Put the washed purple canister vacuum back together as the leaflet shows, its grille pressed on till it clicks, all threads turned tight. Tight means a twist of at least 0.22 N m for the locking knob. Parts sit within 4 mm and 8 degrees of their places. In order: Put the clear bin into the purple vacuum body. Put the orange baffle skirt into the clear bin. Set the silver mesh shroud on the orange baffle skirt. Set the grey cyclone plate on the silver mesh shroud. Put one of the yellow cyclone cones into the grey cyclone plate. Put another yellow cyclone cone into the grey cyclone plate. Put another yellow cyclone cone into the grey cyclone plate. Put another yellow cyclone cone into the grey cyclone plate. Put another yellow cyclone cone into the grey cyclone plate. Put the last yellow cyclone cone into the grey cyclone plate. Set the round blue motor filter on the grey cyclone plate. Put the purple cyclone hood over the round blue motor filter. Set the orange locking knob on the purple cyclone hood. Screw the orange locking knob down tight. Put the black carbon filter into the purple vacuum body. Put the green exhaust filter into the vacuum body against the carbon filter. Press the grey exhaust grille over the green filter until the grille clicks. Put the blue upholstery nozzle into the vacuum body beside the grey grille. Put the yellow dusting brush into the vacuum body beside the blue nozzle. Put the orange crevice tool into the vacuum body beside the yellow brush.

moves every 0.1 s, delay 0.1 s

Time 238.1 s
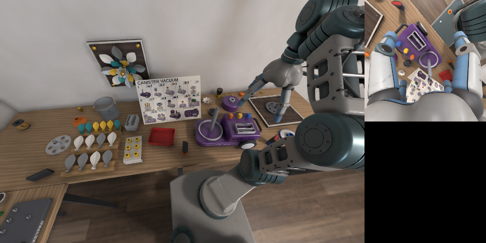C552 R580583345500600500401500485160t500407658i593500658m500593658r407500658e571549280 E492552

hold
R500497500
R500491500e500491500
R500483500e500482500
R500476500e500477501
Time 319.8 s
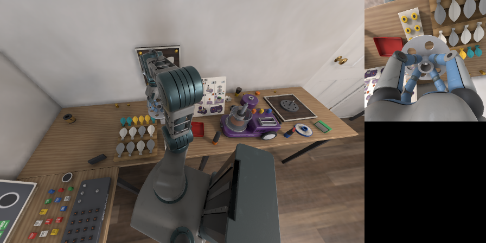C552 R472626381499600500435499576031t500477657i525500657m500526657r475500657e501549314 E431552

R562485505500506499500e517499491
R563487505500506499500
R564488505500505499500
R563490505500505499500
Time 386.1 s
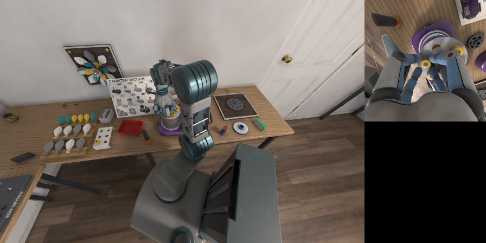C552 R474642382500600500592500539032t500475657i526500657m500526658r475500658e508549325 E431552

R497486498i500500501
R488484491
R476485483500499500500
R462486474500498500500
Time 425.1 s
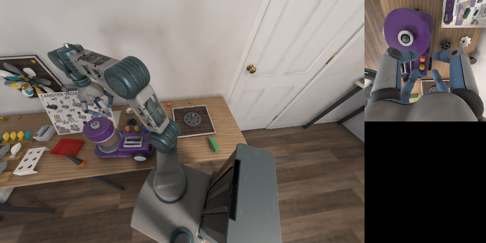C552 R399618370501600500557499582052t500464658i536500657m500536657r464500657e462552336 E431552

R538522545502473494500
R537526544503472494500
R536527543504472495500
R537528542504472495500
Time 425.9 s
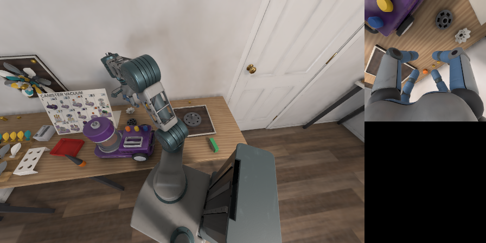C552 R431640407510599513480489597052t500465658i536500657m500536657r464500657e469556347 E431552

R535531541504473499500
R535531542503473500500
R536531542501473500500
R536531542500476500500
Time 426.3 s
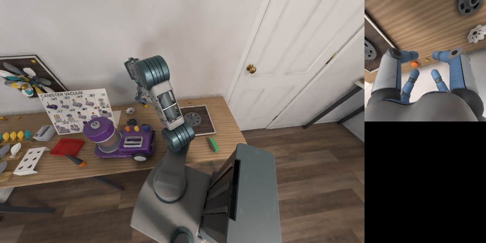C552 R446653425505598520445486582052t500465658i536500657m500536657r464500657e476561357 E431552

R535531542501480501500
R535531542501485501500
R534530540501489501500e518530531
R528528535501493500500
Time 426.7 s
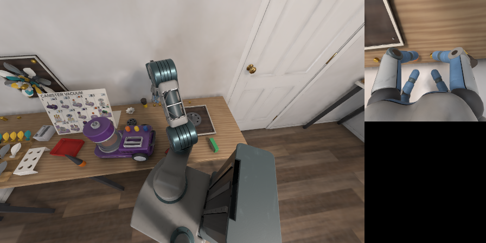C552 R460666442499598520425486564052t500465658i536500657m500536657r464500657e483571370 E431552

R524523528
R513519518
R505516508
R500510502
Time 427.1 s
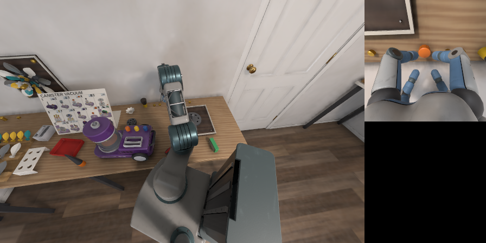C552 R469675452498598520422486561052t500465658i536500657m500536657r464500657e486579377 E431552

hold
R499501500
hold
hold
R500500500
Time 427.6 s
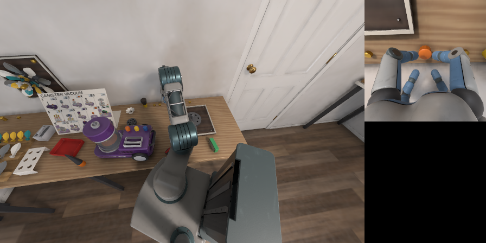C552 R469677453498598521422486561052t500465658i536500657m500536657r464500657e485579377 E431552

R500501500
R500507500
R500514500
R501521499
R501524500
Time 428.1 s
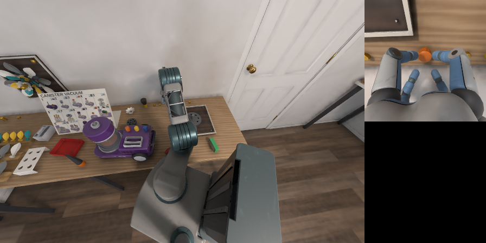C552 R469682453498598521422486561052t500465658i536500657m500536657r464500657e485582379 E431552

R501521499
R500513500
R500506500
hold
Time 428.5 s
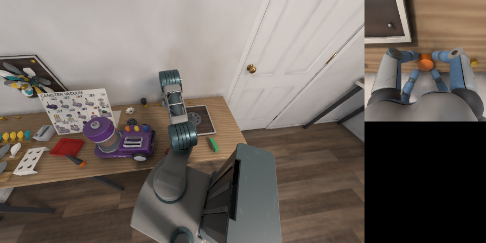C552 R469688453498598521422486561052t500465658i536500657m500536657r464500657e485585380 E431552

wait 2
Rt500506499i496500500m500496500r504500500
Rt500506499
Rt500505500i496500500m500496500r504500500
Rt500504500i496500500m500496500r504500500
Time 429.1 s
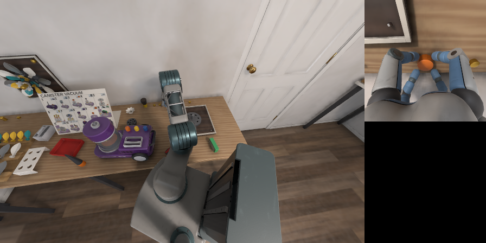C552 R469688453498598521422486561043t500470657i532500657m500532657r468500657e484585380 E431552

Rt500504500i496500500m500496500r504500500
Rt500505500i496500500m500496500r504500500
Rt500504500i496500500m500496500r504500500
Rt500499500i496500500m500501500r504500500
Rt500501500i499500500m500498500r501500500
Rt500507497i492500496m500490496r508500496
Rt500513495i484500493m500482493r516500493
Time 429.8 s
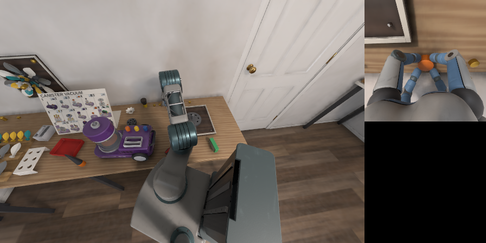C552 R469688453498598521422486561037t500473658i528500658m500530658r472500658e485585380 E431552

Rt500515493i479500490m500478490r521500490
R499496499r520500491
R497490497t500513494i481500491
R491482490500499500500
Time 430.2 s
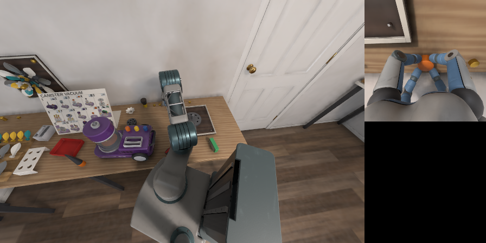C552 R469688452498598521422486561033t500476657i526500657m500528657r474500657e484584380 E431552

R483474480500498500500
R475468470500496500500
R470464464500492500500e496469470
R468463462499486500500
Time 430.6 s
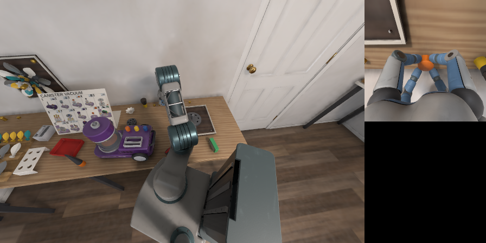C552 R461676443497598521419485557033t500476657i526500657m500528657r474500657e482572370 E431552

R468462461499481500500
R466462461499476500500
R466462460499471500500
R467462460499468500500
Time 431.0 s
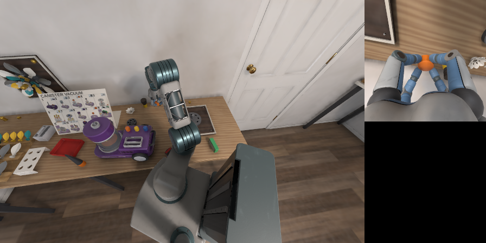C552 R447661426491598519406485531033t500476657i526500657m500528657r474500657e483561356 E431552

R467463461499467500500
R466463461499467500500
R466462461499467500500
R466462461499467500500
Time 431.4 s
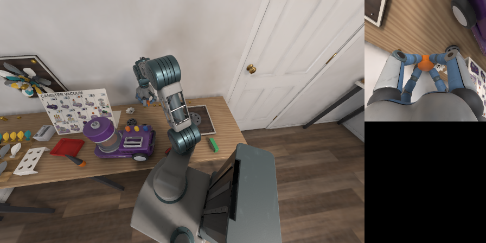C552 R433645410484598513402486486033t500476657i526500657m500528657r474500657e484555346 E431552

R465463461500466500500
R464466460500466500500
R464470459499465500500e493500495
R464474459499465500500
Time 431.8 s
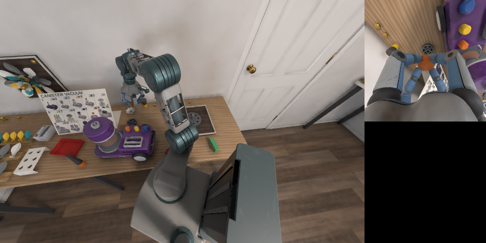C552 R419630393480598505420486442033t500476657i526500657m500528657r474500657e482552341 E431552

R464479459499465500500
R462483457499466500500
R460486456499467500500
R460488455499471500500
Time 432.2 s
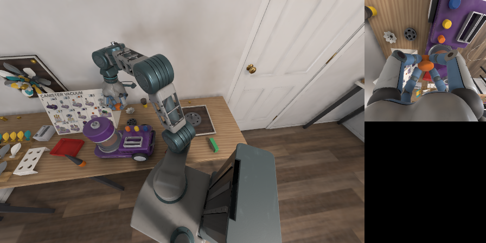C552 R404621375481598494457486411033t500476657i526500657m500528657r474500657e474553341 E431552

R460490454500477500500
R463492457500485500500
R469494464499492500500
R478499475
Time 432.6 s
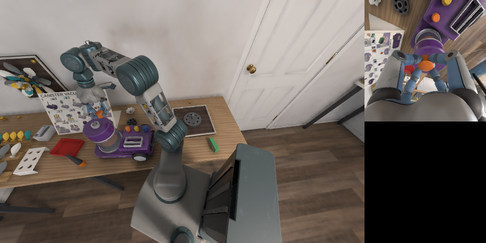C552 R388617356483598489485486402033t500476657i526500657m500528657r474500657e461553339 E431552

R488506486
R496507494500500501500
R499505498
R500502500t500512495m500478490r520501491
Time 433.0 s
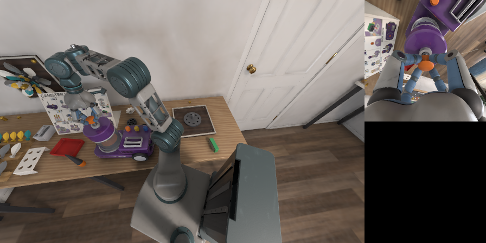C552 R383619351483598488486486402033t500476657i526500657m500528657r474500657e460554337 E431552

R500501500
hold
hold
R500501500
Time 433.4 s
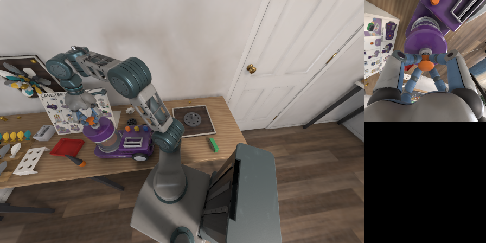C552 R383619350483598488486486402033t500476657i526500657m500528657r474500657e460554337 E431552

R500503501
R500505501
R500506500
R500505500
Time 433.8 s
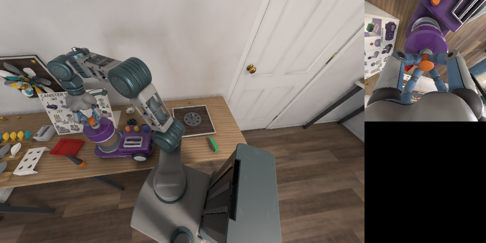C552 R383621351483598488486486402033t500476657i526500657m500528657r474500657e460554337 E431552

R500504500
R500503500
R499503500
R499502500
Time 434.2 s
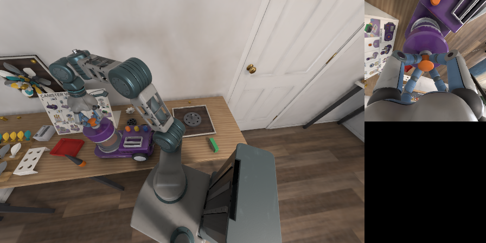C552 R383623351483598488486485402033t500475657i526500657m500528657r474500657e460554337 E431552

hold
hold
R499500500
hold
hold
hold
R500500500
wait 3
R499501500t500509496i486500494m500485494r514500494
R499502500500499499500t500503499i496500499m500496499r504500499
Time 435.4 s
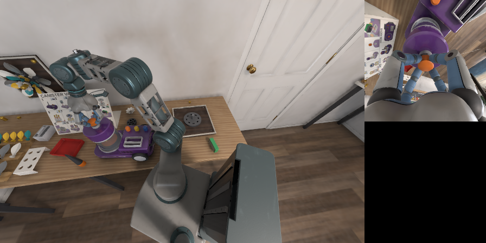C552 R383623351483598488486485402033t500475657i526500657m500528657r474500657e461554337 E431552

R499502500502492496500t500499500i501500500m500501500r499500500
R498502499505484493500t500497500i503500500m500503500r497500500
R498502499507475493500t500493500i505500500m500505500r495500500
R499500498508471494500t500490500i509500500m500508500r492500500
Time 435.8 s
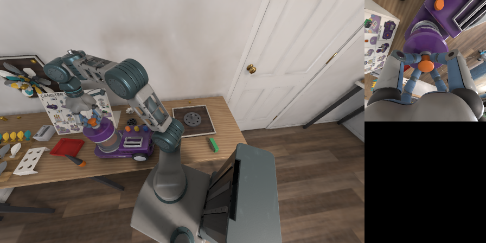C552 R383623350492599491507491401040t500472657i530500657m500531657r471500657e456556337 E431552

R499499499508475495500i508500500m500505500r494500500
R499499499507481496500t500496500i504500500m500502500
R500499498505487497500
R501499498503493498500i499500500
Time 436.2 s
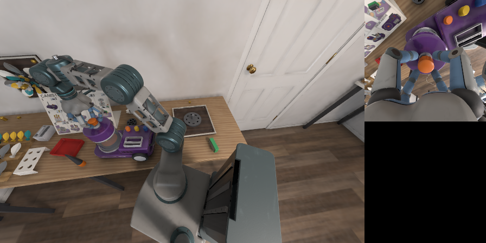C552 R383623350500600499535499406053t500464657i536500657m500536658r465500657e453559334 E431552

hold
hold
hold
Rt500504500i496500500m500495500r504500500
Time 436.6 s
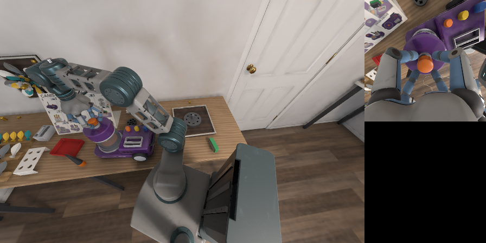C552 R383623350501600500537500407052t500464657i536500657m500536658r465500657e453559333 E431552

hold
Rt500504500i496500500m500495500
Rt500504500i496500500m500495500r504500500
Rt500504500i496500500m500495500r504500500
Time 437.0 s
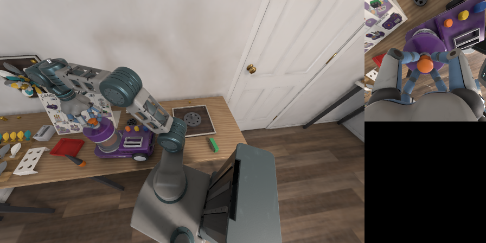C552 R383623350501600500537500407042t500469657i531500657m500530657r469500657e453559333 E431552

Rt500504500i496500500m500495500r504500500
Rt500504500i496500500m500495500r504500500
Rt500499500i496500500m500500499r504500500
Rt500503499i494500498m500492497r506500498
Rt500511495i484500492m500481491r517500492
Rt500519491i474500486m500471485r526500486
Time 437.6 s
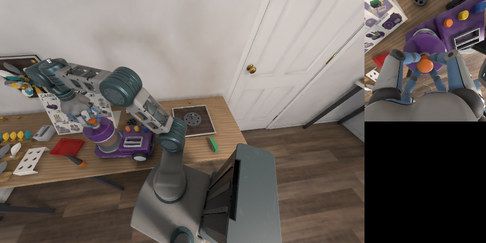C552 R383623350501600500537500407036t500472657i528500657m500527657r473500657e453559333 E431552

Rt500519491i472500485m500470484r528500485
R500499500500508500500
R500499500500521500500
R500499500500536500500
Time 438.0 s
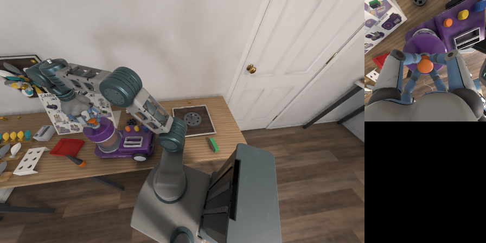C552 R383623350501600500529500404032t500474656i526500656m500525657r474500656e453559333 E431552

R500500500500548500500e501502501
R500500500500555500500
R500500500500557500500
R500500500500558500500e501500501
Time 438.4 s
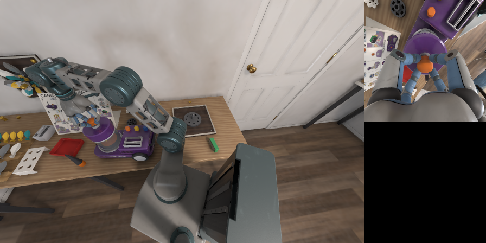C552 R383622350500600500460500408032t500474656i526500656m500525657r474500656e453559334 E431552

R500501500500558500500
R500500501500558500500
R500500500500558500500
R500501500500558500500
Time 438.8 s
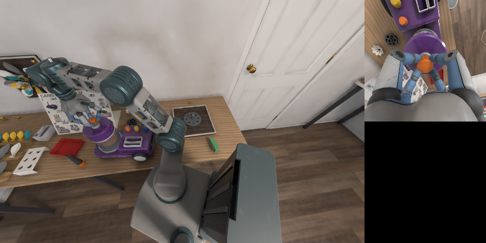C552 R383623350500600500405500469032t500474656i526500656m500525657r474500656e453558333 E431552

R500499500500557500500e499501501
R500499500500557500500
R500500500500558500500
R500499500500558500500
